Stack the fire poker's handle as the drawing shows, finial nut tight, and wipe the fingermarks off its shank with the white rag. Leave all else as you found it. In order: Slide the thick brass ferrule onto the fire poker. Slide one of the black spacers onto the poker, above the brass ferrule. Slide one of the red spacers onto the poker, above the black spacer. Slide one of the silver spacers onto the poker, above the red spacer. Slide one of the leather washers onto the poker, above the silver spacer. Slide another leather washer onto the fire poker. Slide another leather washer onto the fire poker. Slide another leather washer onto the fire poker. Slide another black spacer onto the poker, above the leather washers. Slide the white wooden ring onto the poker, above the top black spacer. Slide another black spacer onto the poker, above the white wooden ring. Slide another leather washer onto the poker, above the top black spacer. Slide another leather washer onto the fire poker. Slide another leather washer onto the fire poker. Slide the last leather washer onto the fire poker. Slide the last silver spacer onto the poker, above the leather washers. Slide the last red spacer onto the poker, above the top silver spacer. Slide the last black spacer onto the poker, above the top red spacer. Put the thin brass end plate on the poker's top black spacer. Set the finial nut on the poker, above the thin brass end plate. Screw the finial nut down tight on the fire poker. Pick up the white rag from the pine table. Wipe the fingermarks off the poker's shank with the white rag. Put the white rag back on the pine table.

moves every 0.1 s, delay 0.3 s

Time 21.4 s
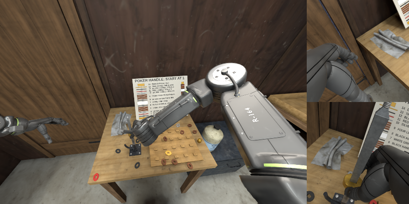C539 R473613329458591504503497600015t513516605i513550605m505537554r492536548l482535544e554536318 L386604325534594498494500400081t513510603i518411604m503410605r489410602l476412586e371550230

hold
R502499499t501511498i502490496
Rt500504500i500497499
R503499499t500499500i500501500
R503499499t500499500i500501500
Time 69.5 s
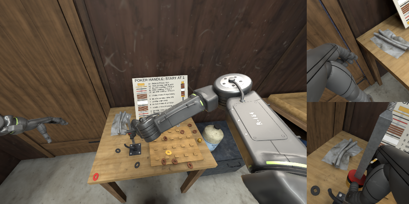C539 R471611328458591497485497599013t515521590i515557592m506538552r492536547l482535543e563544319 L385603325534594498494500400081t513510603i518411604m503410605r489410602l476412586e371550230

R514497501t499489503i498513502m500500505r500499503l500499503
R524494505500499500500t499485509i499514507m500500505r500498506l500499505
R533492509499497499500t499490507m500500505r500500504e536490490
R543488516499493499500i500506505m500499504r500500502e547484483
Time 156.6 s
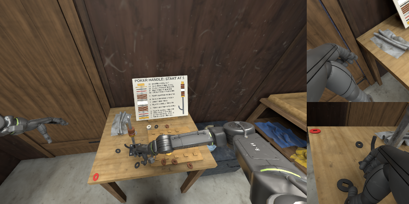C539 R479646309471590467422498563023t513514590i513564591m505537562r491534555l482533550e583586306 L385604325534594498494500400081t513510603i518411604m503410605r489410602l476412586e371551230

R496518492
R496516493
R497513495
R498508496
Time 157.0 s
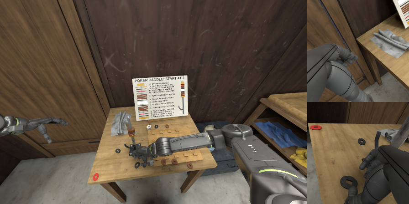C539 R479650308471590467423498563023t513514590i513564591m505537562r491534555l482533550e582589305 L385604325534594498494500400081t513510603i518411604m503410605r489410602l476412586e371551230

hold
R500502498
Rt500500501
hold
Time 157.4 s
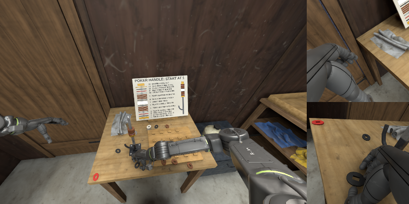C539 R477655306471590467423498564023t513514590i513564591m505537562r491534555l482533550e580593304 L385604325534594498494500400081t513510603i518411604m503410605r489410602l476412586e371551230

hold
Rt501504501i501495500
hold
Ri500495500
Ri500495500
Rt499502500i500495500
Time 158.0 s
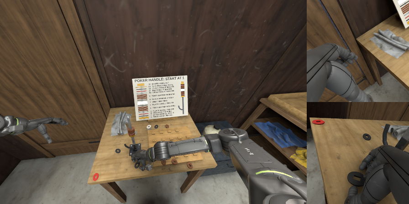C539 R477655306471590467423498564021t514516590i514562591m505537562r491534555l482533550e580593304 L385604325534594498494500400081t513510603i518411604m503410605r489410602l476412586e370551230

Rt499503500i500495500
Rt500504500i501495500
Rt500505500i501495500
Rt499501500i500499499
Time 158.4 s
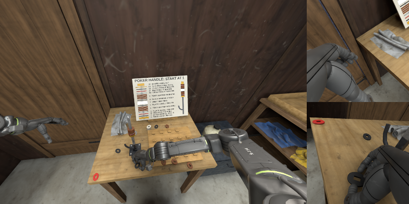C539 R477655306471590467423498564016t515518590i514555591m505537562r491534555l482533550e580593304 L385604325534594498494500400081t513510603i518411604m503410605r489410602l476412586e370551230

Rt499503499i500497498m500500498r500500498l500501498
R501500500m500500497l501500498
R501498500t499504499i501495498r500500497l501500498
R501494500t499503499m500500497l501500498
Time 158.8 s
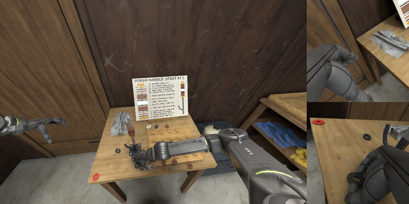C539 R477655306471590467423498564013t515520590i515554592m505537562r491534555l482533550e580593304 L385604325534594498494500400081t513510603i518411604m503410605r489410602l476412586e370551230

R501490499
R502485500t499501499i501496499m500500497r500500498l500500498
R505483502r500501498l500501499
R511482508m500500499
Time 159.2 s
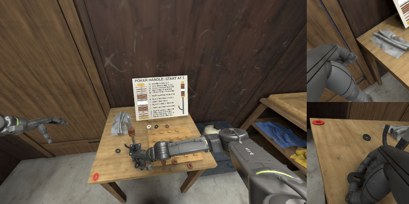C539 R477654306471590467423498564012t515521591i515555592m505537558r492534552l482533547e580593304 L385604325534594498494500400081t513510603i518411604m503410605r489410602l476412586e371551230

R518483514m500500501
R525484521
R532486526
R536488530
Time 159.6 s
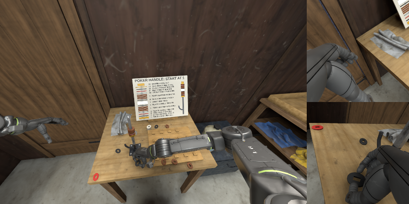C539 R479649307471590467423498564013t515521591i515555592m505537556r492534551l482534546e582590305 L385604325534594498494500400081t513510603i518411604m503410605r489410602l476412586e371551230

R538492531500499500500
R538497532
R538502532
R536506531
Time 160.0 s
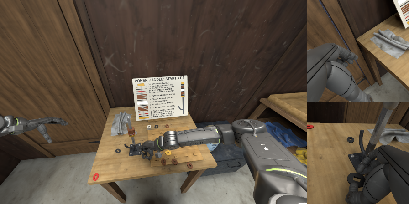C539 R489645316471590467423498563012t514521591i515554592m505537557r492534550l482534546e588581305 L385604325534594498494500400081t513510603i518411604m503410605r489410602l476412586e370551230

R533507529e507482500
R526507522e505493498
R518505515e504500497
R511504508t500502498i500496498e503503497
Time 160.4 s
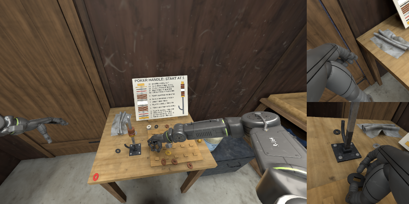C539 R500646326471590467422498563012t514521591i515554592m505537557r492534550l482534546e593572305 L385604325534594498494500400081t513510603i518411604m503410605r489410602l476412586e370551230

Rt500502499e501502499
hold
R501500500
hold
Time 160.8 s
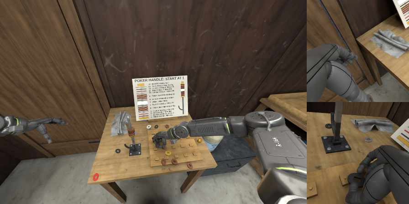C539 R506648331471590467422498563012t515521591i515555592m505537557r492534550l482534546e595570304 L385604325534594498494500400081t513510603i518411604m503410605r489410602l476412586e370551230

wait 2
R499500497500500501500
R497500495499500502500
R495500492497500503500
R493500490495500503500
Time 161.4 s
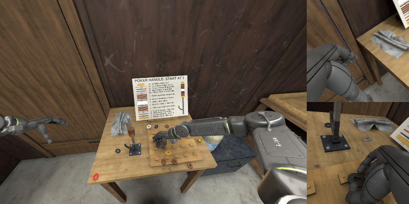C539 R506648331471590467422498563012t515521591i514555592m505537557r492534550l482534546e595570304 L385604325534594498494500400081t513510603i518411604m503410605r489410602l476412586e370551230

R492501489494500504500
R492502489495500504500
R494503492496500503500
R497504494
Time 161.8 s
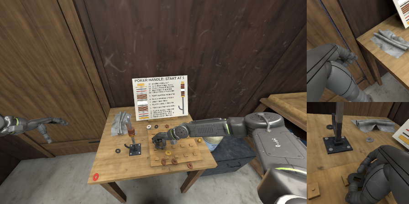C539 R505648329469588465422498563012t515521591i514555592m505537557r492534550l482534546e595572304 L385604325534594498494500400081t513510603i518411604m503410605r489410602l476412586e370551230

R499504497
R500503498
hold
hold
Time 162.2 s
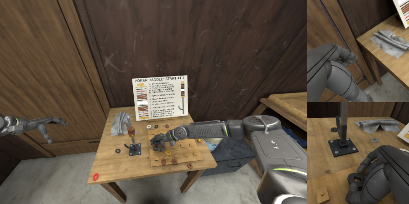C539 R502649327466585460422498563012t515521591i514555592m505537557r492534550l482534546e594575303 L385604325534594498494500400081t513510603i518411604m503410605r489410602l476412586e370551230

hold
Rt500501499i500498499
Rt499500500i500499500
Rt500499500i500501500
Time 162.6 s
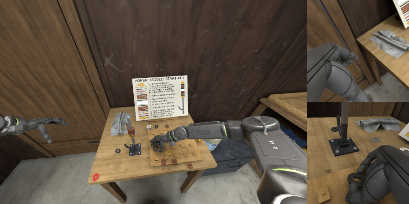C539 R502650326466585460422498563012t515521591i514555592m505537557r492534550l482534546e594576303 L385604325534594498494500400081t513510603i518411604m503410605r489410602l476412586e370551230

Rt500498500i500502500
Rt500497500i500503500
Rt499496500i499507500m500500502r500500502l500500501
Rt499498500m500500504r500500504l500499502
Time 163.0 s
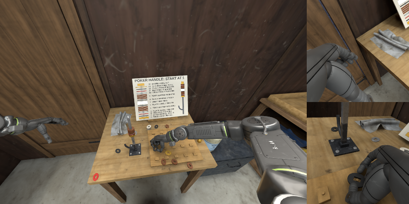C539 R502650326466585460422498563013t515520591i514555592m505537557r492534550l482534546e594576303 L385604325534594498494500400081t513510603i518411604m503410605r489410602l476412586e370551230

Ri499503499m500500504l500499503
Rt500500499m500500503
Rr500500501
R500500499502499499500r500500501l500500501
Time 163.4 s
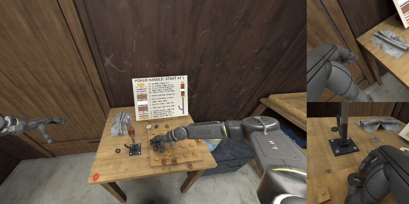C539 R502650326466585460422498563020t514517591i514562592m505537560r492534553l482533547e594576303 L385604325534594498494500400081t513510603i518411604m503410605r489410602l476412586e370551230

R500502499506498496500
R500503499510497493500
R501504499513496491500e488482513
R501502499512496492500e493490507
R501501499
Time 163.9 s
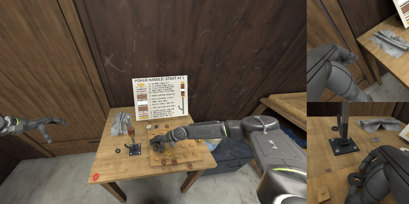C539 R502650326467586462422498562020t514517590i514561591m505537562r492534555l482533549e594575304 L385604325534594498494500400081t513510603i518411604m503410605r489410602l476412586e370551230

R500500499504499497500
hold
hold
hold
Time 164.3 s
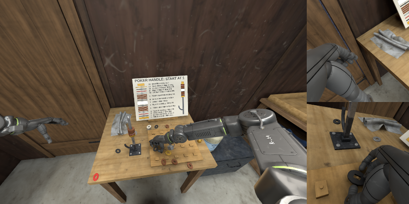C539 R503652327476593471419498559020t514517590i514561591m505537562r492534555l482533549e592571307 L385604325534594498494500400081t513510603i518411604m503410605r489410602l476412586e371551230

hold
hold
Rt500505500i500495500
hold
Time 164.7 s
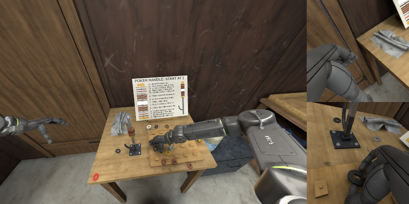C539 R503652327478593472419498559020t514517590i514561591m505537562r492534555l482533549e591571307 L385604325534594498494500400081t513510603i518411604m503410605r489410602l476412586e370551230

hold
Rt500498500i501495500
hold
Rt500499500i500499500
Rt500503499i500498498m500500499r500500499
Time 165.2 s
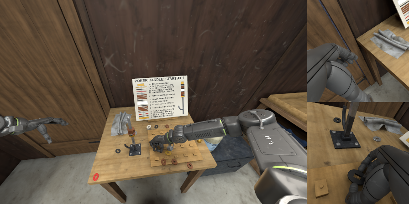C539 R503652327478593472419498559014t514520590i514557591m505537562r492534555l482533549e591571307 L385604325534594498494500400081t513510603i518411604m503410605r489410602l476412586e370551230

Rt500505499m500500497r500500497l501500498
R501498499t500503499i500498499
R501496499t500503500i500497500m500500497
R500489499500501500500t500502499m500500497r500500498l500500498
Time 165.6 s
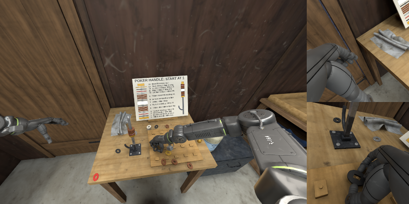C539 R503652327478593472419498559014t514519590i515555591m505537561r492534555l482533549e591571307 L385604325534594498494500400081t513510603i518411604m503410605r489410602l476412586e370551230

R499481499500502500500i501496499r500500498
R497469499500506500500t500503498i501495498m500500498r500500498l500500498
R495457500500510501500t500503499m500501498r500501498l500501498
R492447499500515501500
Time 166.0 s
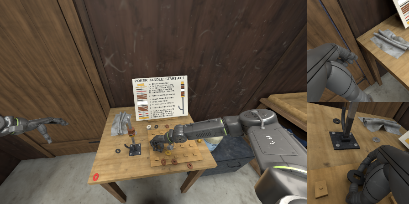C539 R503650327478593472420498559013t514521591i514555592m505537557r492534552l482533547e592571307 L385604325534594498494500400081t513510603i518411604m503410605r489410602l476412586e370551230

R490438500500519501500t500503499i501494498r500501498
R488433500500522500500t500504498m500500498l500501499e506488498
R487431501500524500500t500505498i501493497r500501498e501484503
R487431501500525500500l500501499e494481508
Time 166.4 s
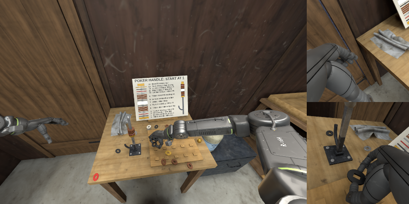C539 R500637327474593475427498568013t514521591i515555592m505538555r492535549l482534545e596569304 L385604325534594498494500400081t513510603i518411604m503410605r489410602l476412586e370551230

R486431501500525501500e487479512
R484431500500524501500e481476516
R481432500500524501500e473472520
R478434500500523500500e465468522
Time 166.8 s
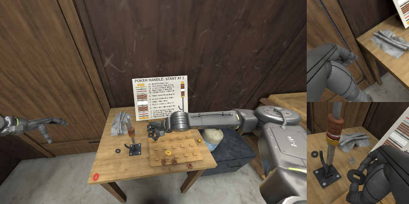C539 R496615328469593482447498585012t514522591i514555592m505537553r492536547l482535543e597564304 L385604325534594498494500400081t513510603i518411604m503410605r489410602l476412586e370551230

R474438500500522500500e457455522
R473448500500519500500e456447517
R473459499501515500500e459449512
R476473498501511500500e464458507
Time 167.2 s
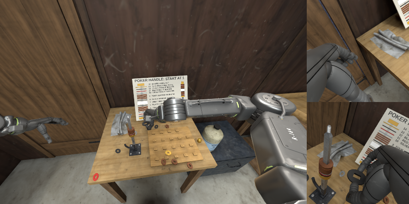C539 R490593329465593491471498596012t514522591i514555592m505537553r492536547l482535543e590556310 L385604325534594498494500400081t513510603i518411604m503410605r489410602l476412586e370551230

R482485498e474472504
R489494498e484483502
R495498499
hold
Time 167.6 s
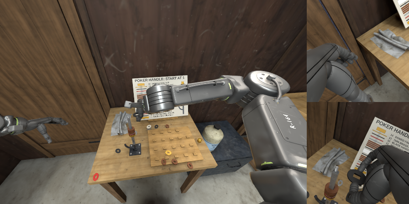C539 R481580329464593497488498599012t514522591i514555592m505537553r492536547l482535543e577540314 L385604325534594498494500400081t513510603i518411604m503410605r489410602l476412586e371551230

hold
hold
R499500499
R497500498e496494500
R494500498e492491500
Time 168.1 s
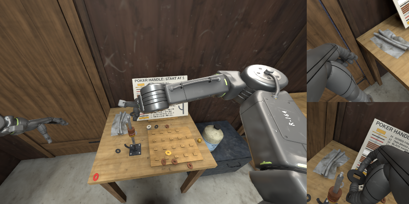C539 R479580329464593498489498599012t514522591i514555592m505537553r492536547l482535543e573536315 L385604325534594498494500400081t513510603i518411604m503410605r489410602l476412586e371551230

R490500498499500501500e488488500
R488500497499501501500e485488500
R487501497e484489501
R490502498e486490500
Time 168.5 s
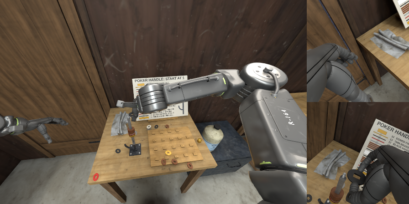C539 R477580329464593498489498599012t514522591i514555592m505537553r492536547l482535543e572535315 L385604325534594498494500400081t513510603i518411604m503410605r489410602l476412586e371551230

R493503498e490492500
R497506499e493496500
R499507499
R501510499
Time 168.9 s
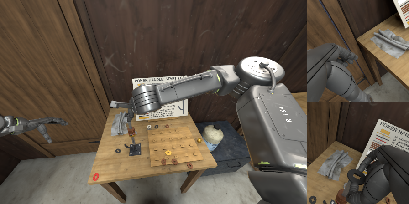C539 R473581328463593497490499599012t514522591i514555592m505537553r492536547l482535543e567531315 L385604325534594498494500400081t513510603i518411604m503410605r489410602l476412586e371551230

R501512499
R501515499
R501518499
R501524499500500502500
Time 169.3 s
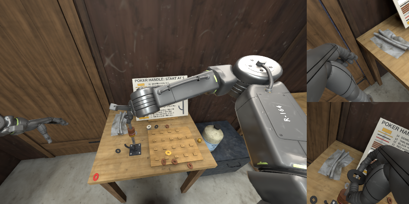C539 R472583328463593498490499599012t514522591i514555592m505537553r492536547l482535543e566530315 L386604325534594498494500400081t513510603i518411604m503410605r489410602l476412586e371551230

R501530499500500503500
R502533499500500504500e499521505
R502534499499500504500
R502529499499500504500
